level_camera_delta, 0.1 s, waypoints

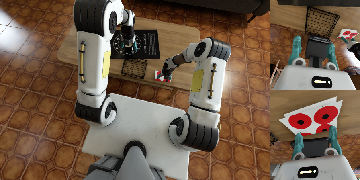R 215 817 415, 0 100 1, 99 0 -11, 72. L -38 608 520, 0 100 0, 97 0 -24, 72. Camera 848, 0 93 36, 100 0 0

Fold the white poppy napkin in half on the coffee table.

R499507486499500500473 L500500500500500500500
